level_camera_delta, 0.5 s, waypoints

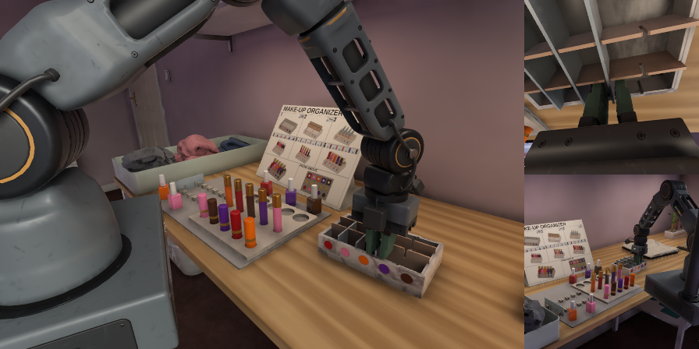R 205 301 427, 0 100 0, 71 0 -71, 14. Base. Camera 358, -2 33 94, 100 5 0

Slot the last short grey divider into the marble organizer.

R486453511 B500500500
